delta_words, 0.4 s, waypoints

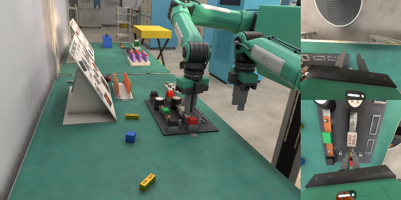R 158 365 825, 0 100 0, 89 1 46, 10. L 315 321 786, 1 100 0, 9 0 -100, 38. Base. Camera 1229, 2 38 93, 100 -4 0

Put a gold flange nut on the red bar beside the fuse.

R down 5 near 1 tipaway 0 close 10 B500500500
